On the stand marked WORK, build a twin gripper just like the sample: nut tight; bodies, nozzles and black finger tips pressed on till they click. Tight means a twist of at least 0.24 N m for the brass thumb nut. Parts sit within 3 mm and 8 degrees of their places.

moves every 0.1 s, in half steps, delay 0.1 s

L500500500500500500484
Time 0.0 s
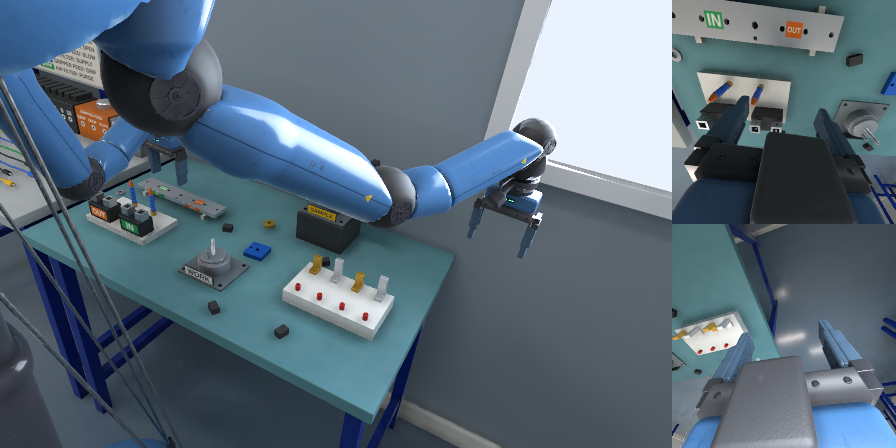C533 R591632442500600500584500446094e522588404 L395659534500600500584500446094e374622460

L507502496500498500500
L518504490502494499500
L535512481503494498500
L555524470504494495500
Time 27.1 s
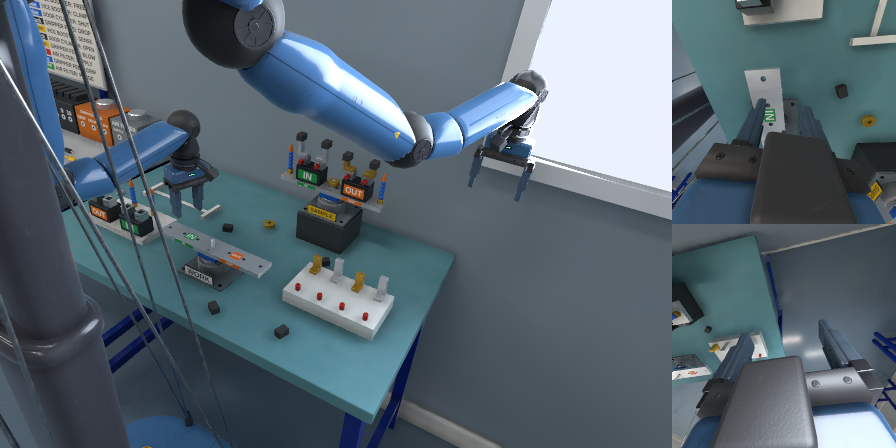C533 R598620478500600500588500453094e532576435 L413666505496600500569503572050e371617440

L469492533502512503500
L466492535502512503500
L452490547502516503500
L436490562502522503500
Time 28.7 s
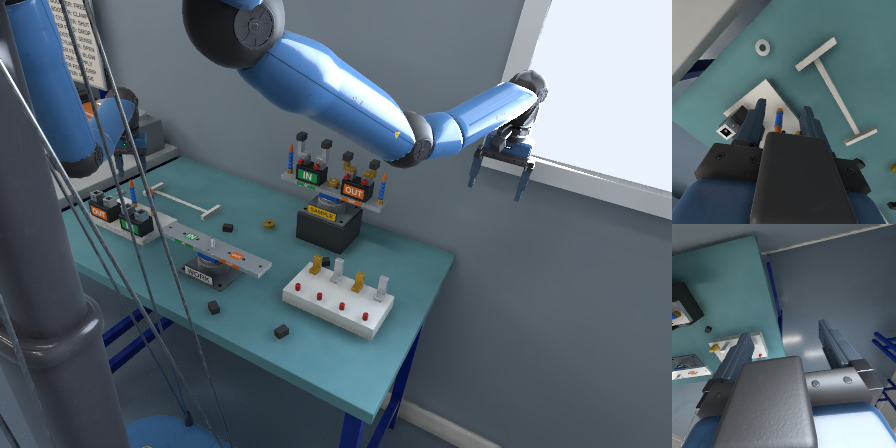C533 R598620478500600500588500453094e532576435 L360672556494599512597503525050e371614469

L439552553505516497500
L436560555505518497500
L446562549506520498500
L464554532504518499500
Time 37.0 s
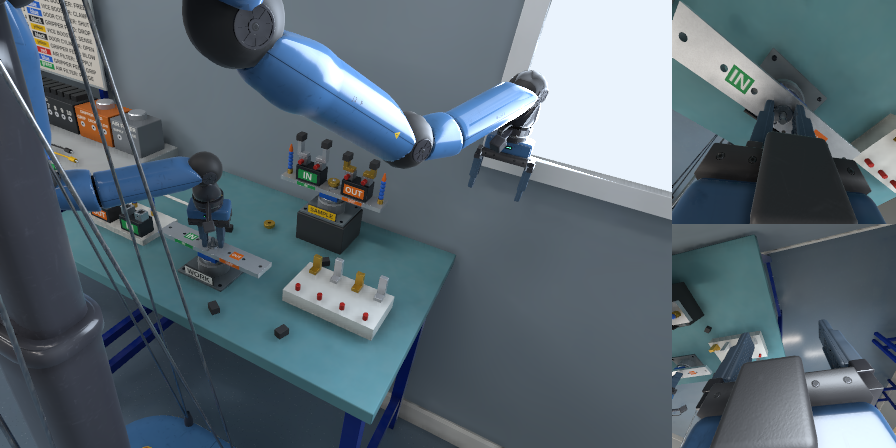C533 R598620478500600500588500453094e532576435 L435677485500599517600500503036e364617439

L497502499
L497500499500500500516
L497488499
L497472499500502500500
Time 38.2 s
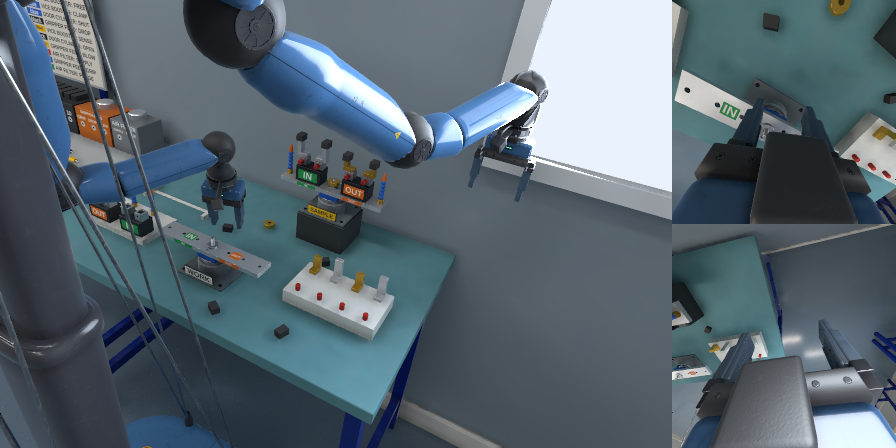C533 R598620478500600500588500453094e532576435 L443669498502598519599500486055e373618443

L533514560504512499500
L544520579504518499500
L548522586503520498500
L546522582503518498500
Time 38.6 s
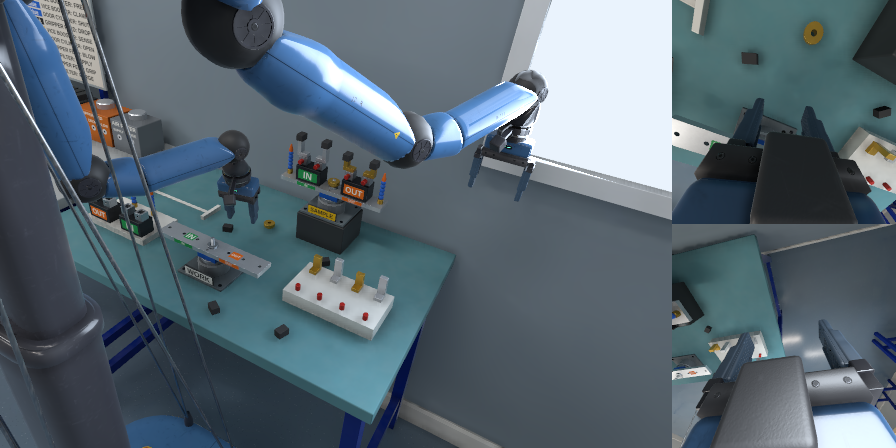C533 R597620478500600500588500453094e532576435 L451673513505598521597500475055e383617451

L534516564503514501500
L525510544502510499500
L522512540503508498500
L526518545503512498500
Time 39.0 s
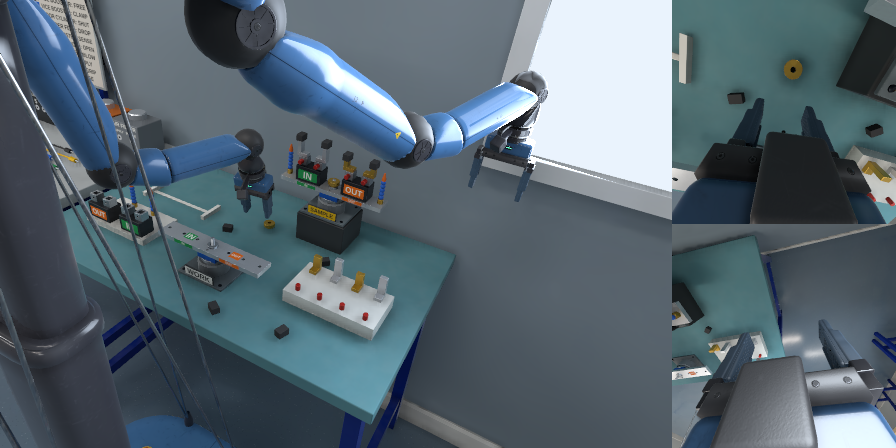C533 R598620478500600500588500453094e532576435 L458677526508597521594500466055e393614460

L530534552503516498500
L530548555503518498500
L519544535502514499500
L509532513502508499500
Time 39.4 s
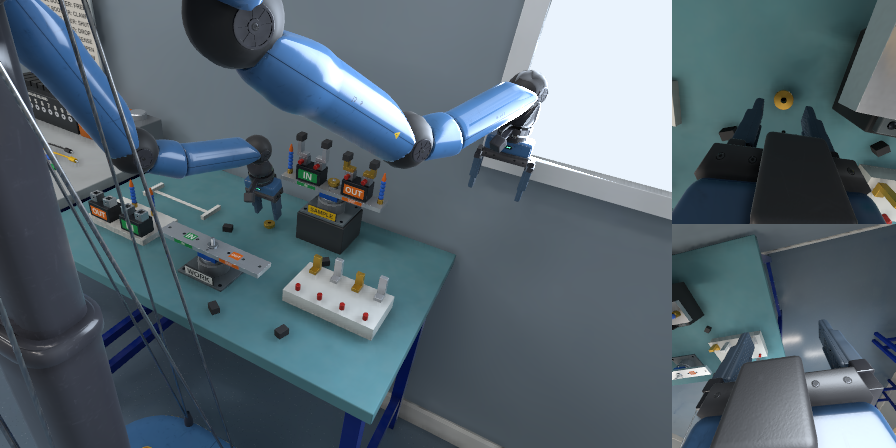C533 R598620478500600500588500453094e532576435 L464685538511597522589500455055e401609470

L501518502
L499506498
hold
hold
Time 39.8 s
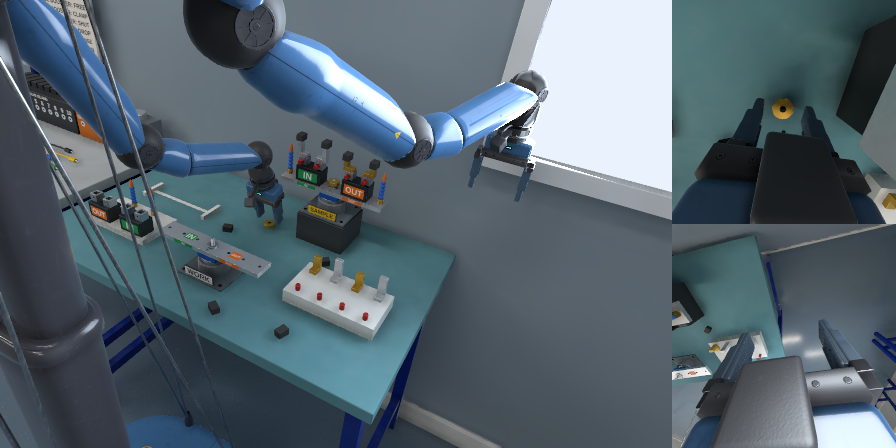C533 R598620478500600500588500453094e532576435 L465689538512597523588500453055e403608472

hold
hold
L500510500
L499520498
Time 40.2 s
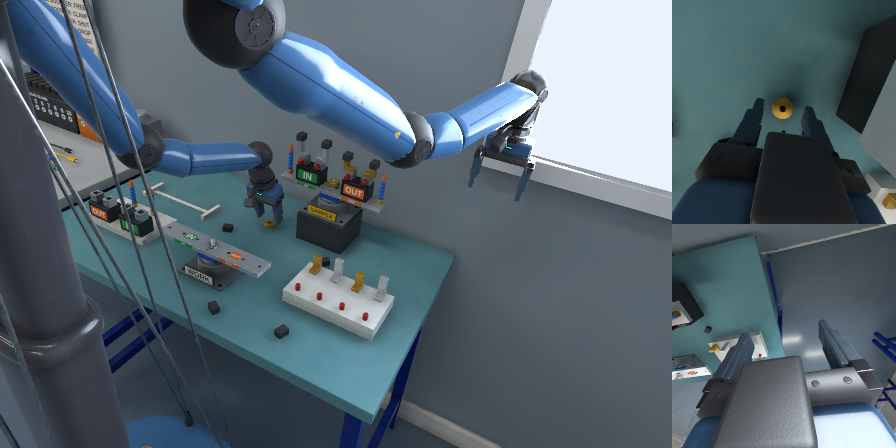C533 R598620478500600500588500453094e532576435 L465689538512597523588500453055e403608472

L499524498
L499524498
L500514500
hold
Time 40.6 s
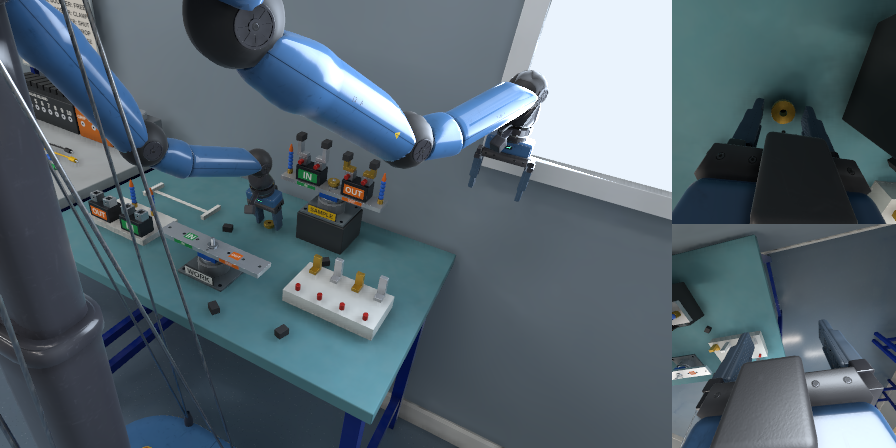C533 R598620478500600500588500453094e532576435 L465695538512597523588500453055e404607474

hold
L499500498501500502460
L499500498501500502460
L500498500500500500460
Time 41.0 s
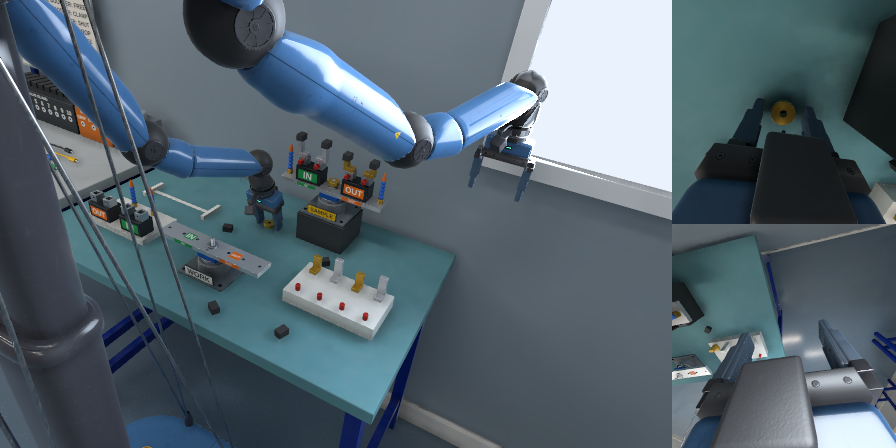C533 R598620478500600500588500453094e532576435 L465695538512597523588501453054e405606474

L498498501500500500460
L500500500500500500467
L500500500
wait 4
L500486500
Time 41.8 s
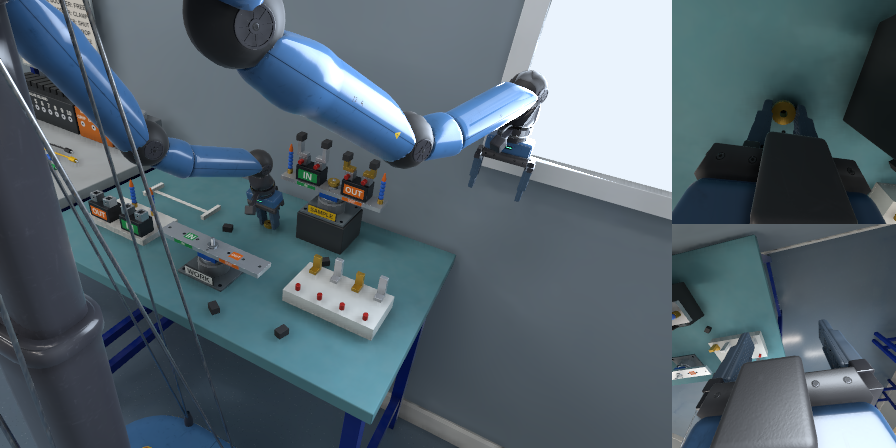C533 R598620478500600500588500453094e532576435 L465695538512597523588501453033e405606474

L499470498
L496456493
L490448482
L479446461
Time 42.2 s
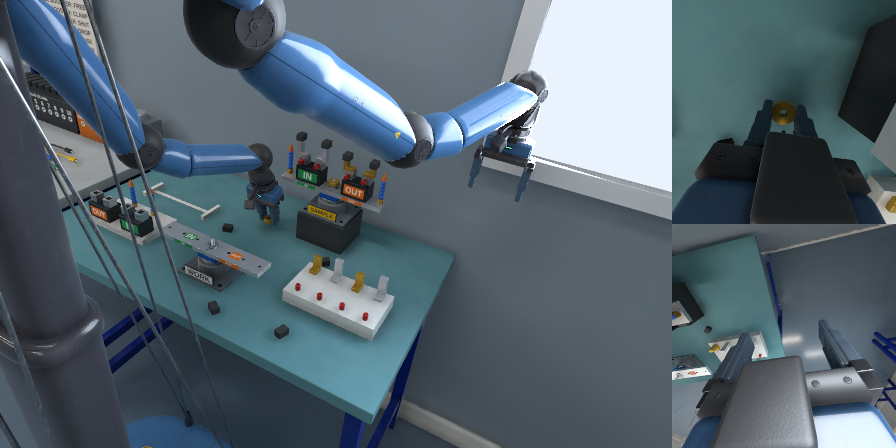C533 R598620478500600500588500453094e532576435 L464689538512597523588501453033e402608471

L468452442
L469466444
L474476455
L478480460
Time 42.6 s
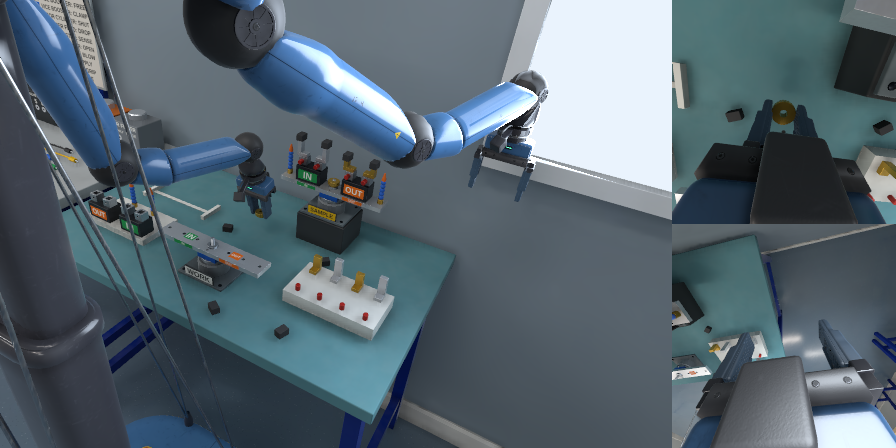C533 R598620478500600500588500453094e532576435 L459679527512596523588500453033e393614461

L475480456
L468472437
L458462420
L453458416
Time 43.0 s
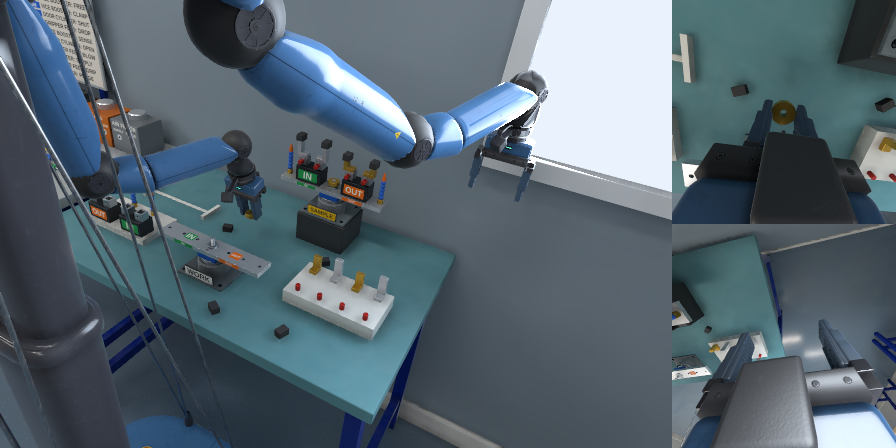C533 R598620478500600500588500453094e532576435 L453673516512597523588500453033e384617452

L454462420
L466472439
L478482457
L479484461
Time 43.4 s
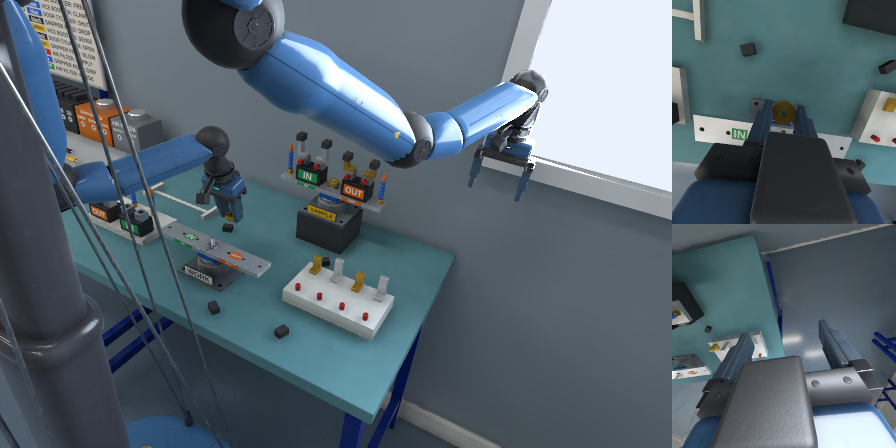C533 R597620478500600500588500453094e532576435 L444665500512596524588501453033e371618442

L474484455
L470494445
L470506445
L479518461
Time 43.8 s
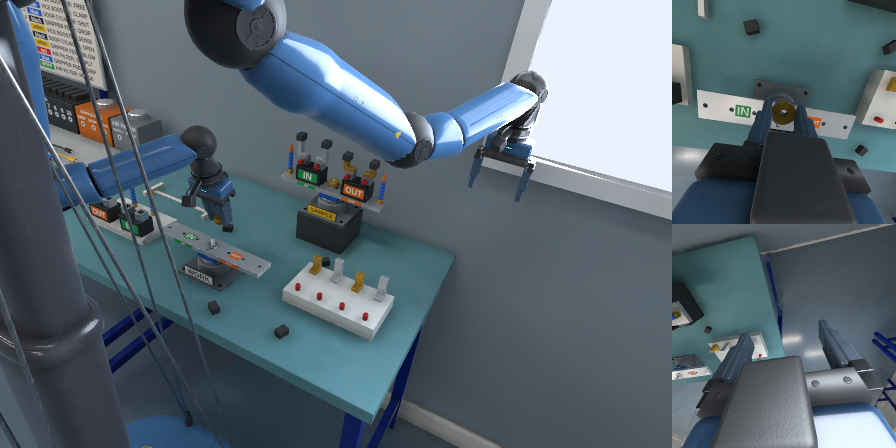C533 R598620478500600500588500453094e532576435 L438663490512597523588501453033e362617437

L490524482
L498518497
L503508501
hold
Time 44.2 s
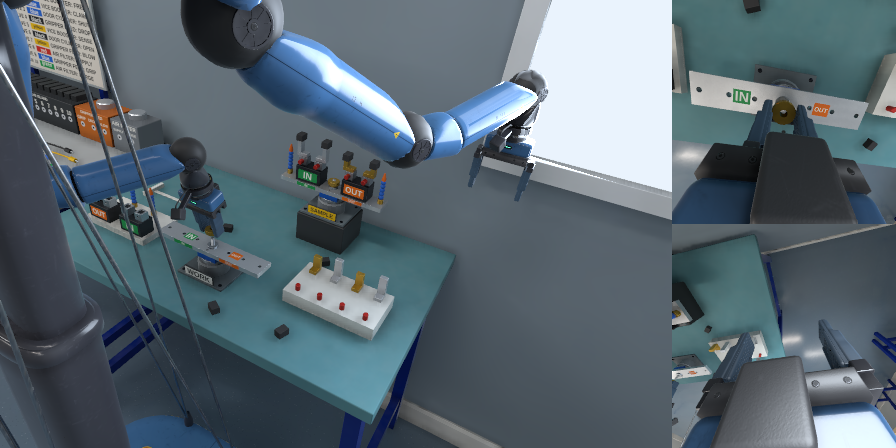C533 R597620478500600500588500453094e532576435 L435667484512597523588501453033e357616435

L500500500
hold
hold
hold
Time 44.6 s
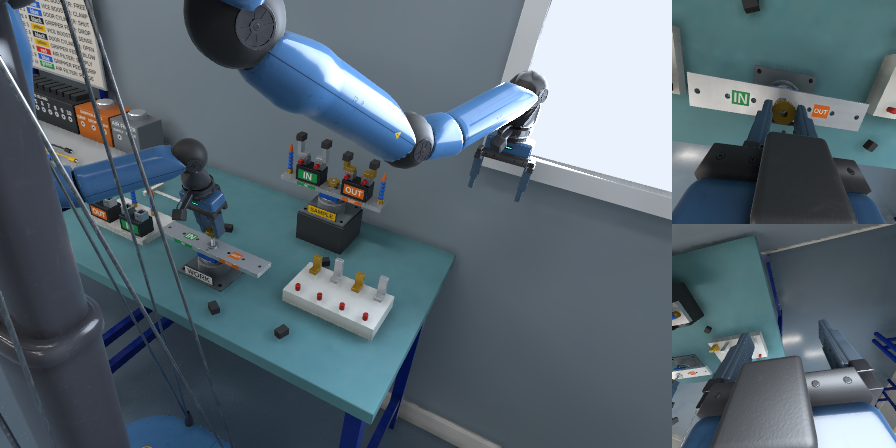C533 R598620478500600500588500453094e532576435 L436667484512597523588501453033e357616435

hold
hold
L499504498502500499500
L499508498
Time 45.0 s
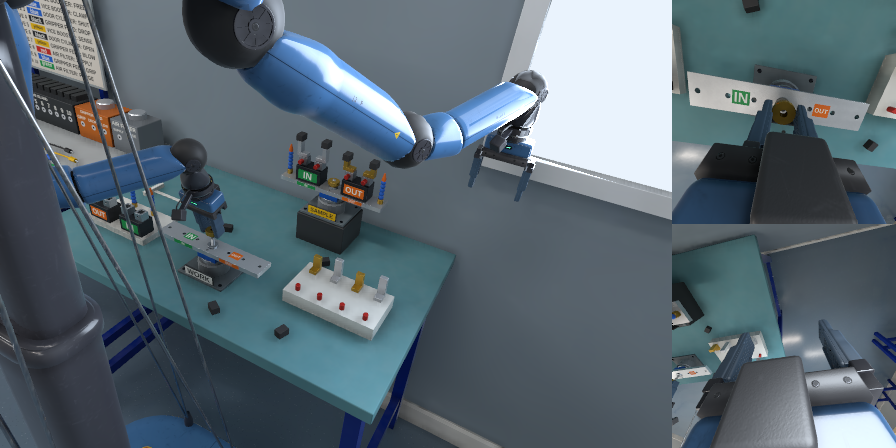C533 R598620478500600500588500453094e532576435 L435667484512597523588501453033e357616435

L499512498
L499516498
L499522498
L498522501
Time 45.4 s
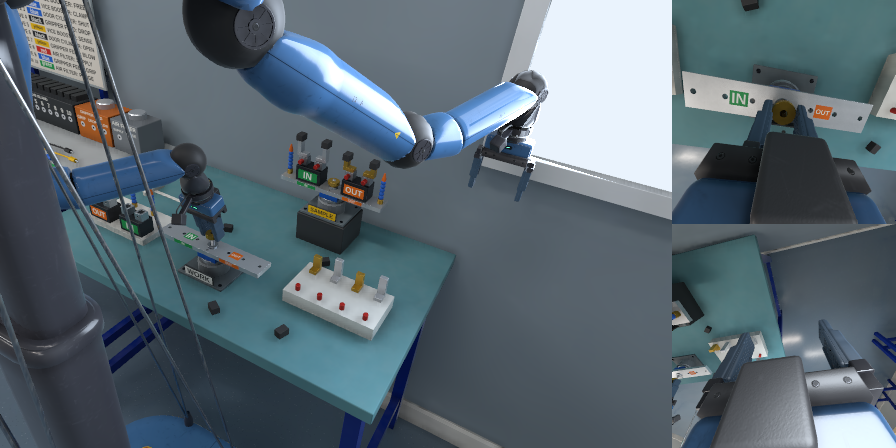C533 R598620478500600500588500453094e532576435 L435670484512596524588500453033e356616435

L498512501
hold
hold
L500504500500500500511
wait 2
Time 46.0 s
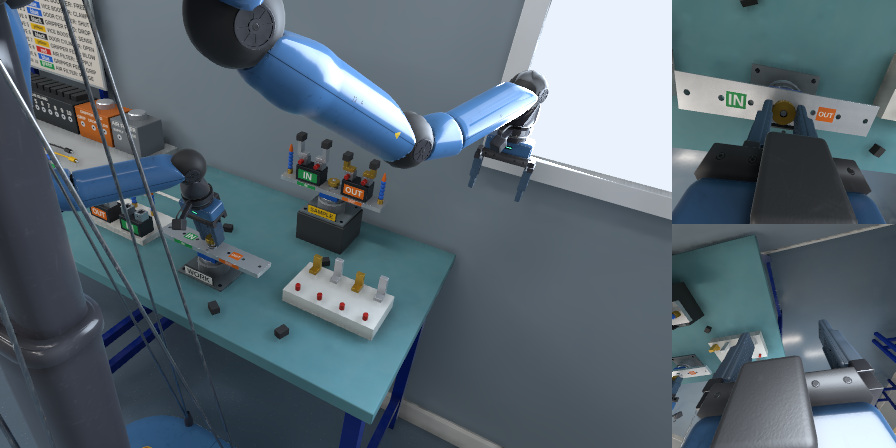C533 R598620478500600500588500453094e532576435 L435673484512596524588500453033e356616435

hold
L500500500
hold
L499496498497498499500
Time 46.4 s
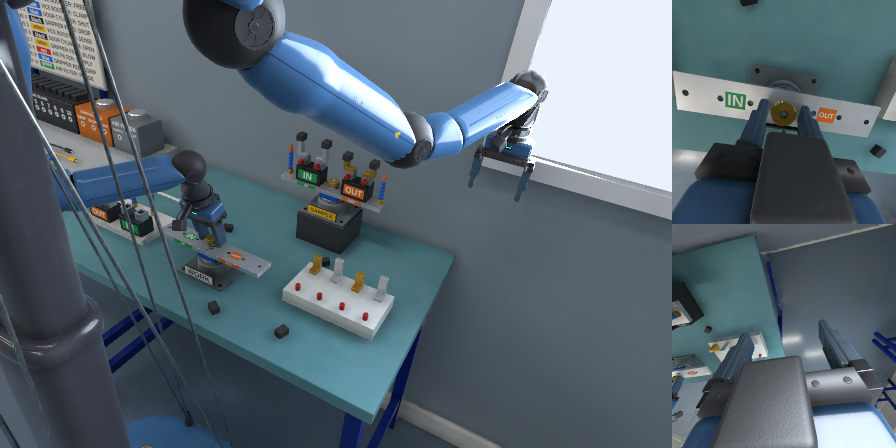C533 R598620478500600500588500453094e532576435 L435673484512596524588500453044e356616435

L499494498491496504500
L499494498482492510500
L500498500473486513500
L500504500470486513500
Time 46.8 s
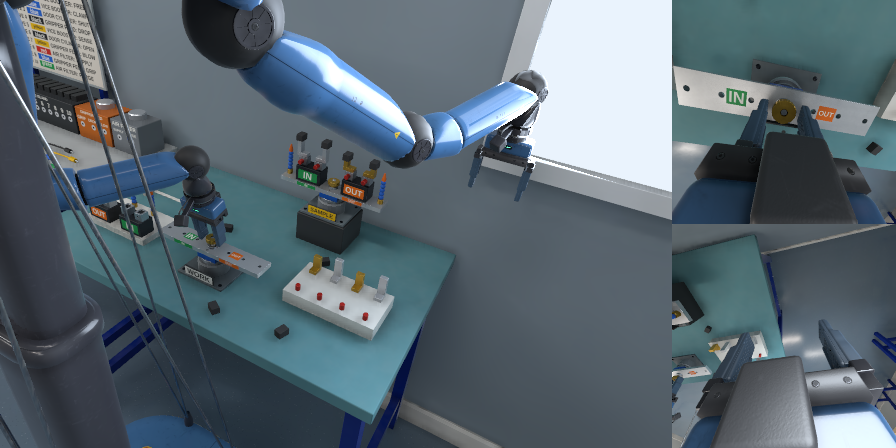C533 R597620478500600500588500453094e532576435 L435672484508598517590500456044e360616436

L500506500478488510500
L499506498487494506460
L499502498494498502460
L499500498500498500460
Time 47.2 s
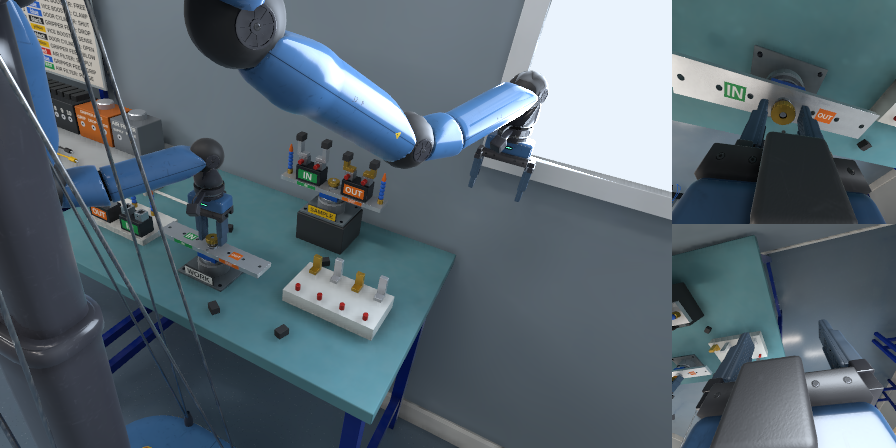C533 R598620478500600500588500453094e532576435 L435674484500600500593500464044e368617440

L499500498500500500500
L500500500500500500462
hold
L500500500500524500500
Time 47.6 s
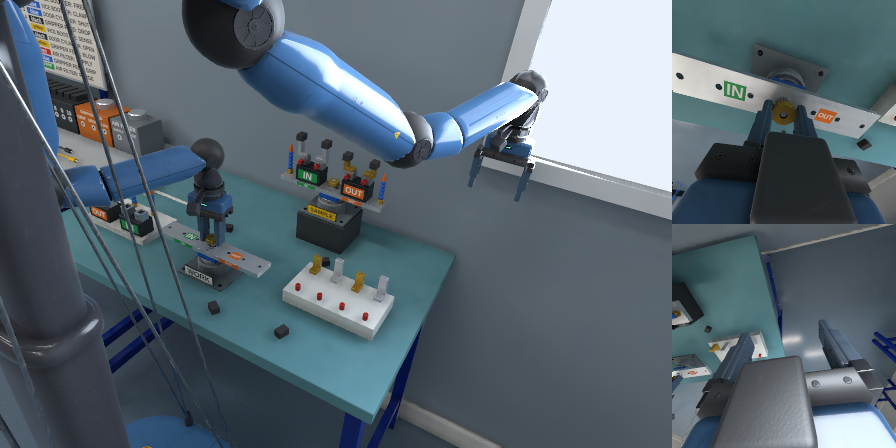C533 R598620478500600500588500453094e532576435 L435674484500600500593500464032e368617440

L500500500500566500500
L500500500500594500500
L500500500500602500500
L500500500500602500500
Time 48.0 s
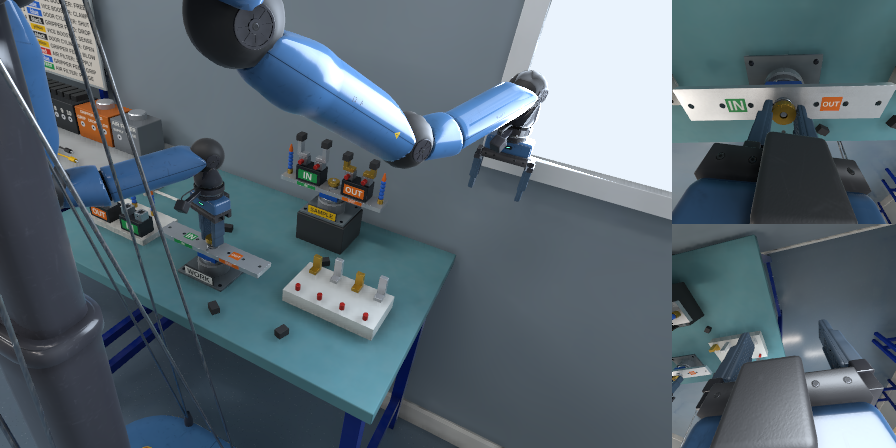C533 R598620478500600500588500453094e532576435 L435674484500600500570500429032e368617440

L500500500500602500500
L500500500500602500500
L500500500500602500500
L500500500500602500500
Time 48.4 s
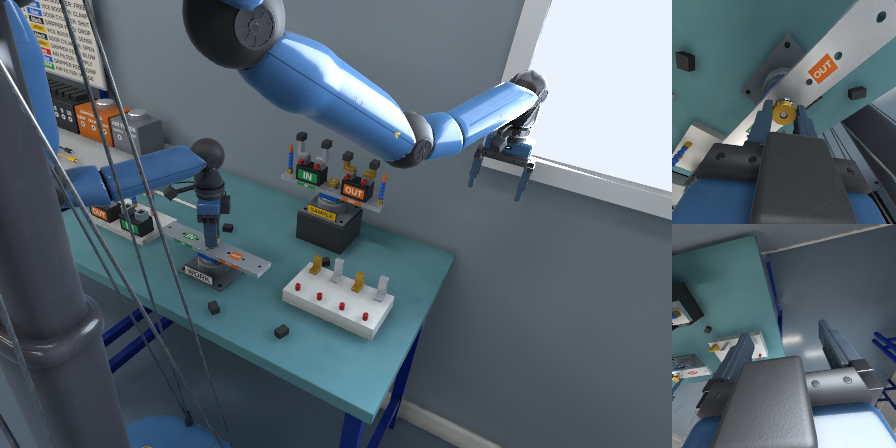C533 R598620478500600500588500453094e532576435 L435674484500600500499500400032e368617440

L500500500500604500500
L500500500500604500500
L500500500500602500500
L500500500500602500500
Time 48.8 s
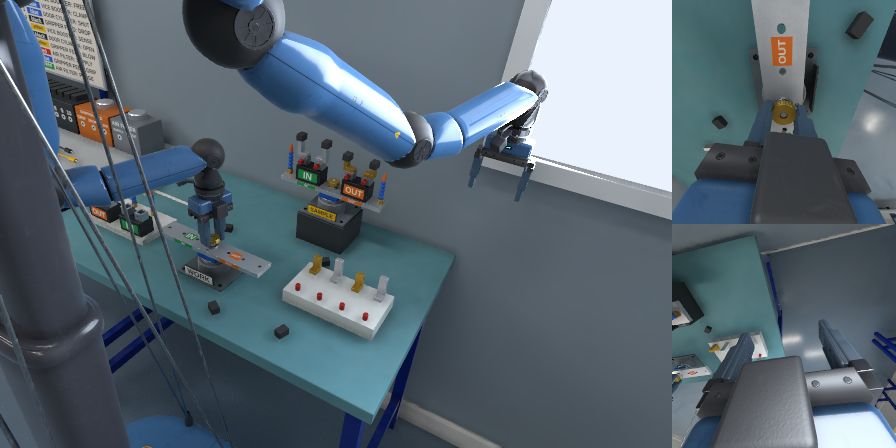C533 R598620478500600500588500453094e532576435 L435674484500600500428500430032e368617440

L499500498500602500500
L499500498500602500500
L499500498500604500500
L499500498500604500500
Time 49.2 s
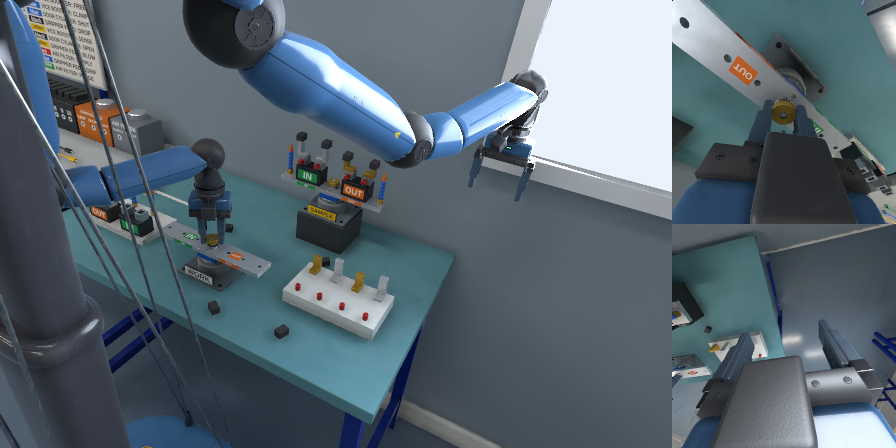C533 R598620478500600500588500453094e532576435 L435674484500600500400500501032e368617440

L499500498500602500500
L499500498500578500500
L499500498500536500500
L499500498500510500500
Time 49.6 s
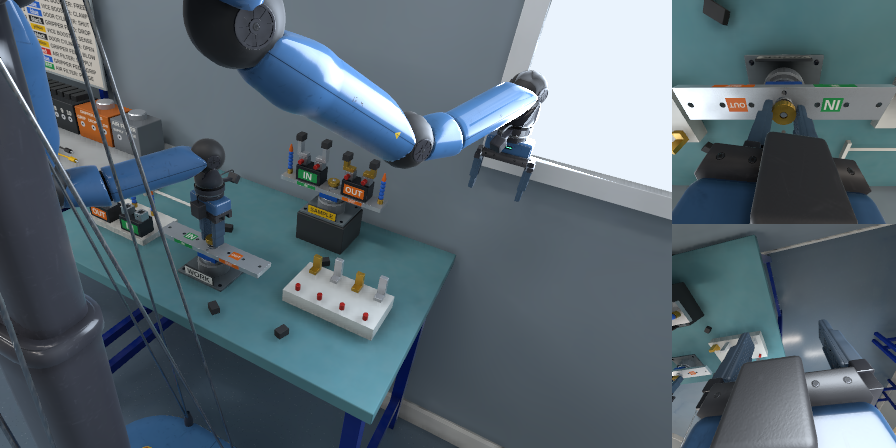C533 R598620478500600500588500453094e532576435 L435674484500600500425500567032e368617440

hold
hold
L499500498500500500512
hold
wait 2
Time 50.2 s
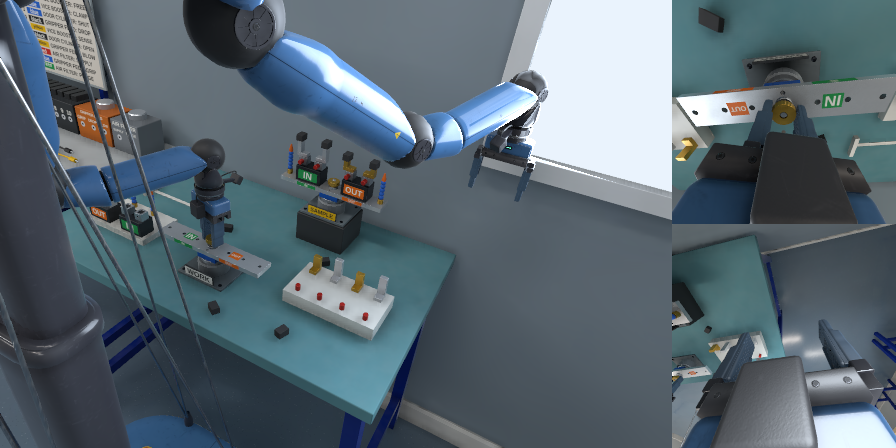C533 R598620478500600500588500453094e532576435 L435674484500600500429500570032e368617440

hold
L500498500
L500498500500476500500
L501498502500434500500
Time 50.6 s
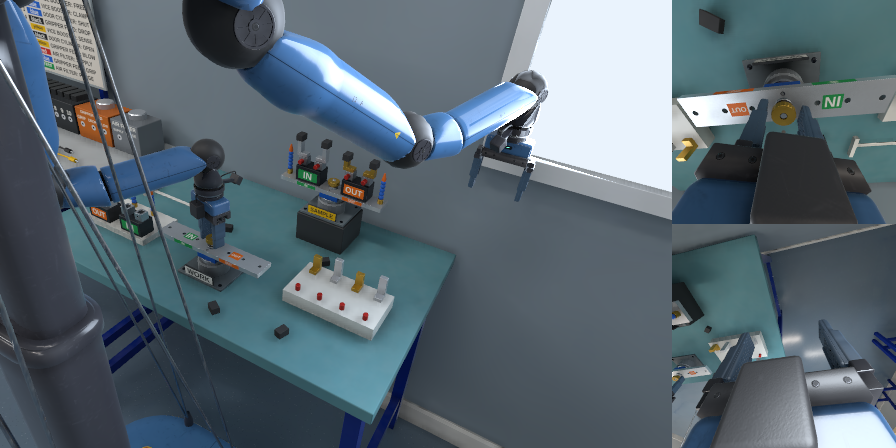C533 R598620478500600500588500453094e532576435 L435674483500600500427500568044e368617440

L501500502500408500500
L500500500500400500500
L499500498500398500500
L499500498500398500500
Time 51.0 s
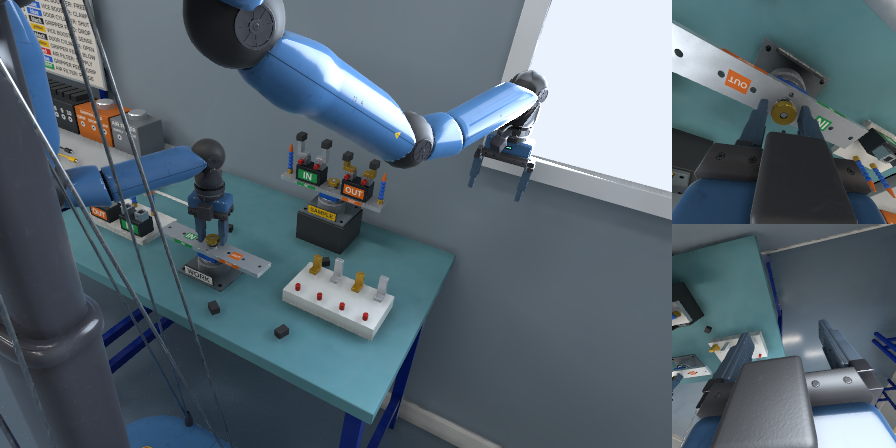C533 R598620478500600500588500453094e532576435 L435674484500600500400500506044e368617440

L500500500500398500500
L500498500500398500500
L500498500500400500500
L500500500500400500500
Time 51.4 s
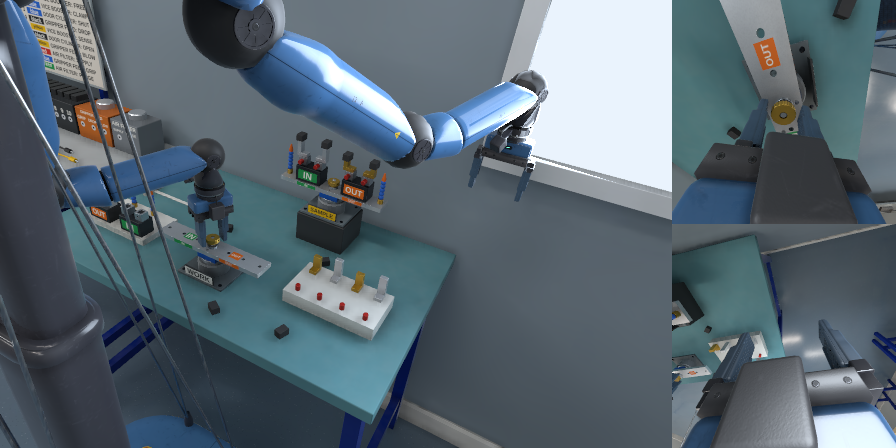C533 R598620478500600500588500453094e532576435 L435674484500600500425500434044e368617440

L500500500500400500500
L500500500500398500500
L500500500500398500500
L499500498500398500500
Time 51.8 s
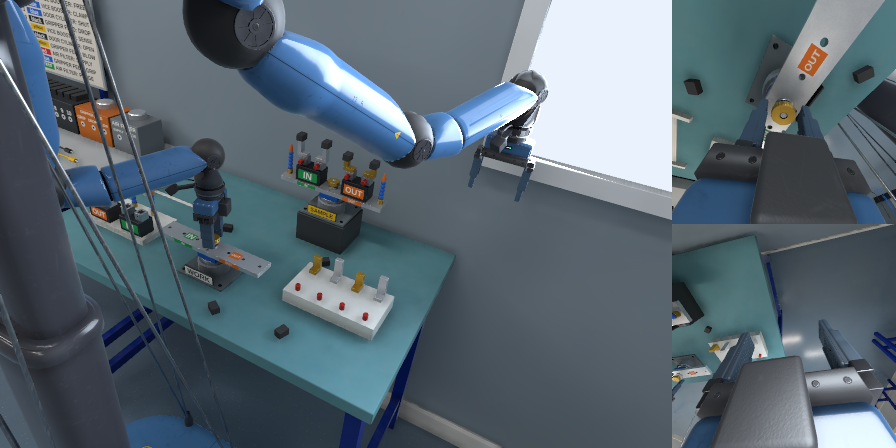C533 R598620478500600500588500453094e532576435 L435674484500600500493500400044e368617440

L499498498500400500500
L500498500500400500500
L500500500500398500500
L500500500500398500500
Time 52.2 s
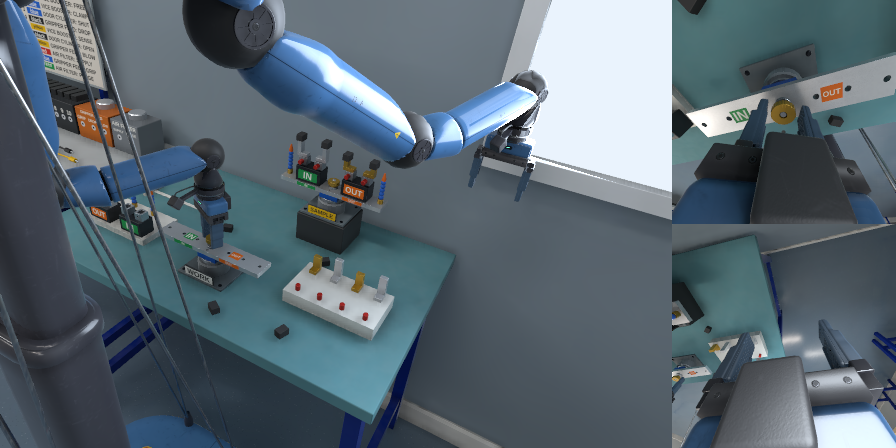C533 R598620478500600500588500453094e532576435 L435674484500600500565500424044e368617440

L500500500500398500500
L500500500500400500500
L498500501500400500500
L498498501500398500500
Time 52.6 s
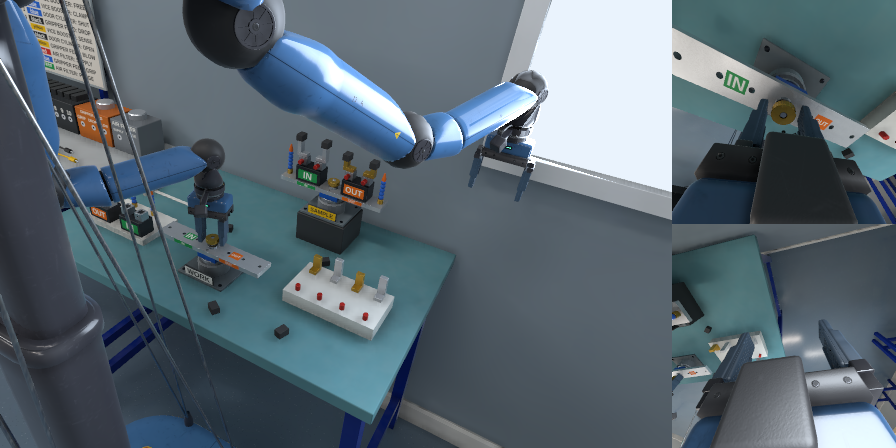C533 R598620478500600500588500453094e532576435 L435674484500600500600500491044e368617440

L500498500500398500500
L500500500500400500500
L499500498500400500500
L499500498502398499500
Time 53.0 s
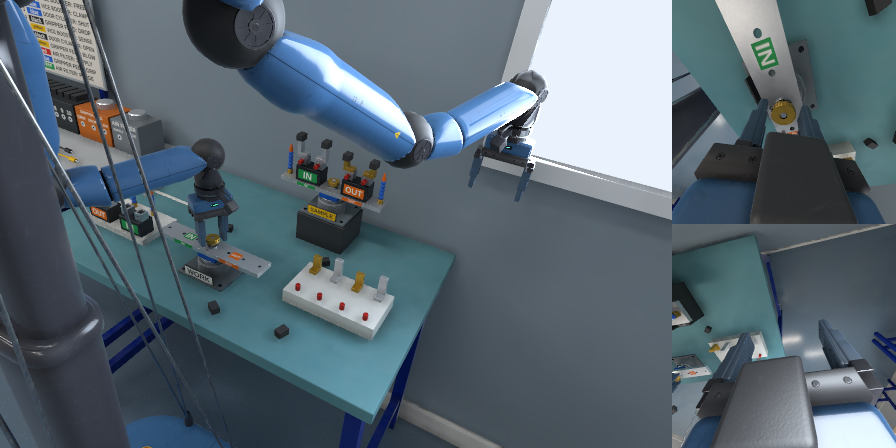C533 R598620478500600500588500453094e532576435 L435674484500600500577500564044e368617440

L500500500502398499500
L500500500500400500500
L500498500500398500500
L500498500500398500500
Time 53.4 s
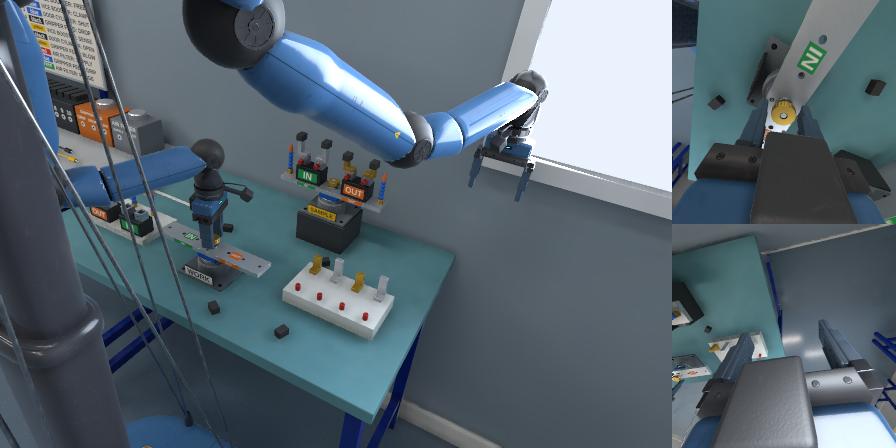C533 R598620478500600500588500453094e532576435 L435674484500600500510500599044e368617440

L500500500500422500500
L500500500500464500500
hold
hold
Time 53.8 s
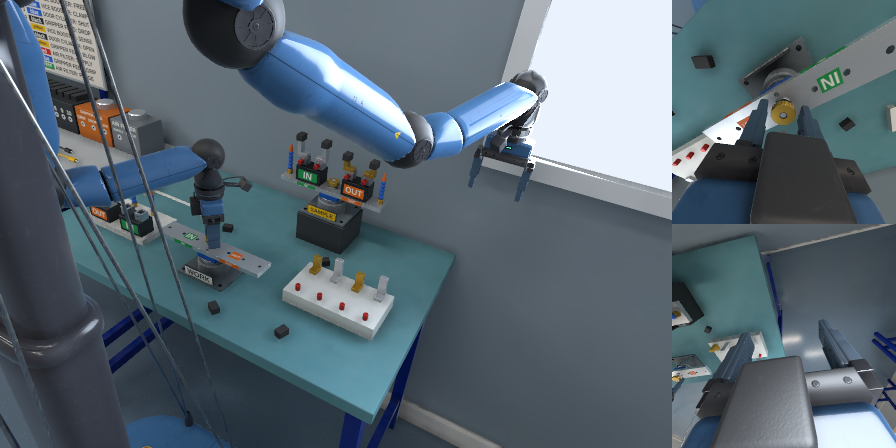C533 R598620478500600500588500453094e532576435 L435674484500600500465500594044e368617440

L500500500500500500460
L500500500500500500460
L500500500500500500460
L499500498500500500463
hold
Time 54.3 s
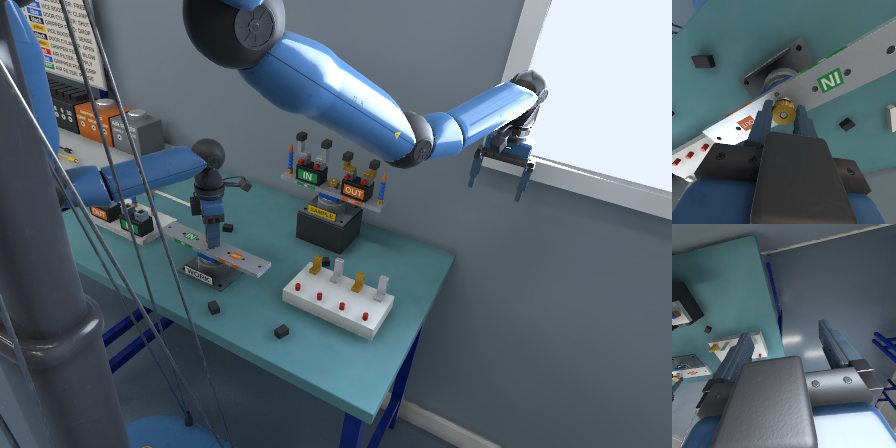C533 R598620478500600500588500453094e532576435 L435674484500600500465500594032e368617440

hold
L500500500500524500500
L500500500500564500500
L500500500500592500500
L500500500500600500500
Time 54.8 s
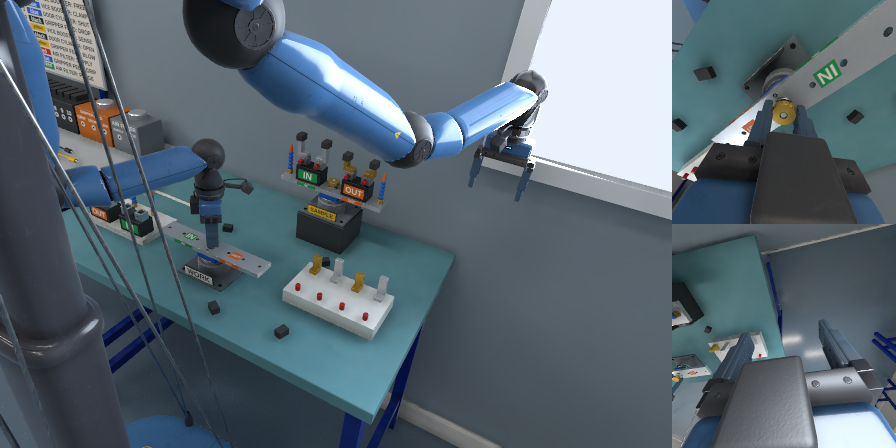C533 R598620478500600500588500453094e532576435 L435674484500600500487500599032e368617440

L500500500500602500500
L500500500500602500500
L500500500500600500500
L500500500500602500500
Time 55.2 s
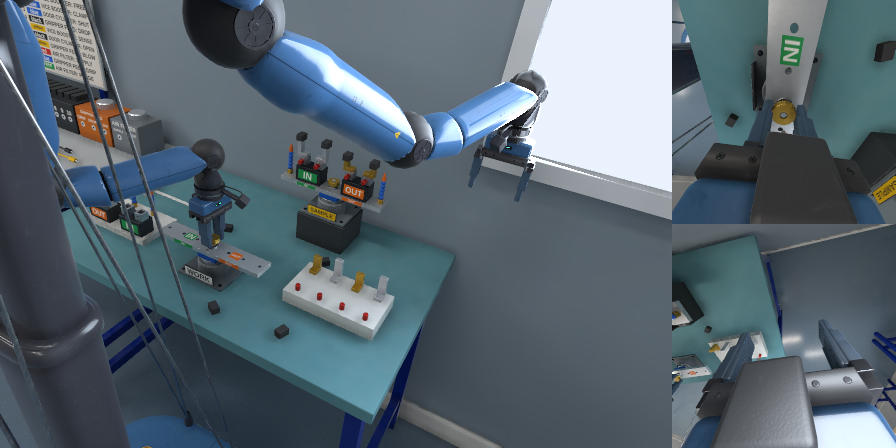C533 R598620478500600500588500453094e532576435 L435674484500600500561500580032e368617440

L500500500500602500500
L500500500500602500500
L500500500500602500500
L500500500500600500500
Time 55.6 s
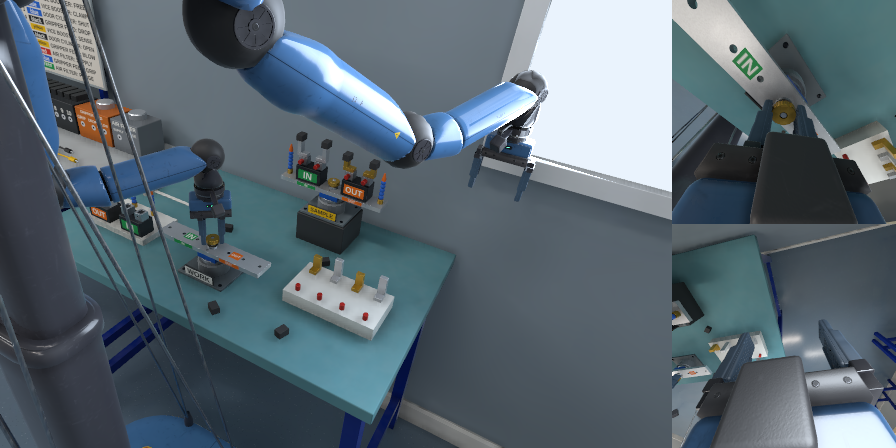C533 R598620478500600500588500453094e532576435 L435674484500600500599500514032e368617440

L500500500500602500500
L500500500500602500500
L500500500500602500500
L500500500500600500500
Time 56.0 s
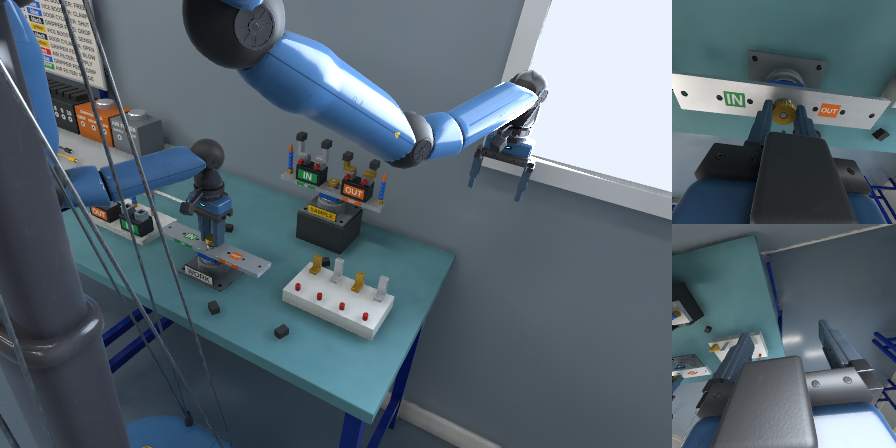C533 R598620478500600500588500453094e532576435 L435674484500600500580500440032e368617440

L500500500500600500500
L500500500500602500500
L500500500500602500500
L500500500500602500500
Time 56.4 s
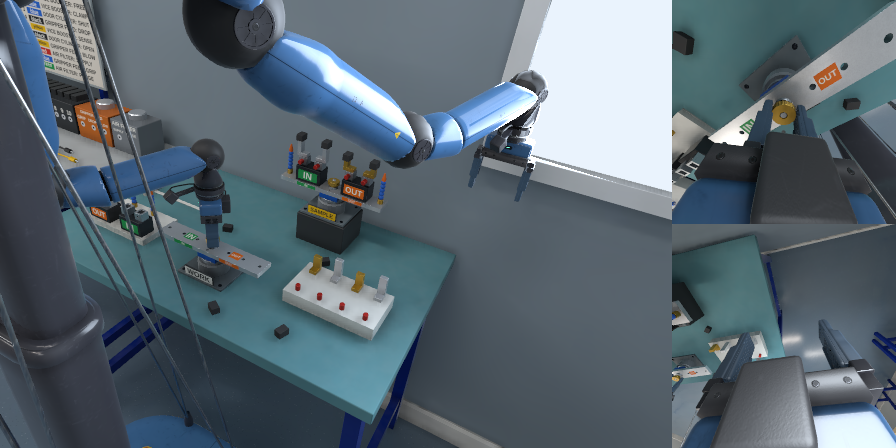C533 R598620478500600500588500453094e532576435 L435674484500600500515500401032e368617440

L500500500500602500500
L500500500500602500500
L500500500500600500500
L500500500500600500500
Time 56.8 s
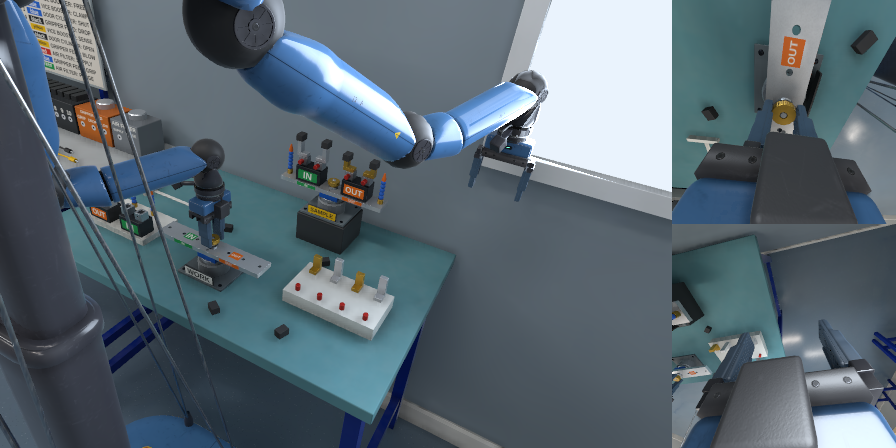C533 R598620478500600500588500453094e532576435 L435674484500600500441500419032e368617440

L500500500500602500500
L500500500500602500500
L499500498500602500500
L499500498500602500500
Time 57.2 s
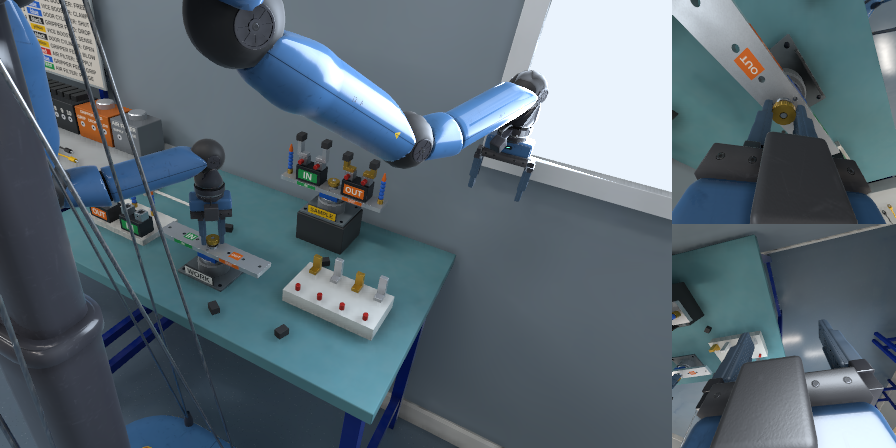C533 R598620478500600500588500453094e532576435 L435674484500600500401500483032e368617440

L499500498500600500500
L500500500500600500500
L500500500500578500500
L500500500500538500500
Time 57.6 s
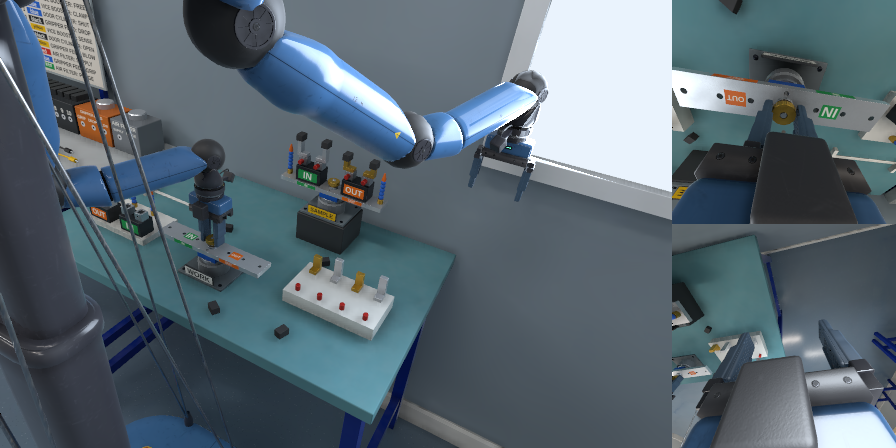C533 R598620478500600500588500453094e532576435 L435674484500600500418500557032e368617440

hold
hold
L499500498500500500512
hold
hold
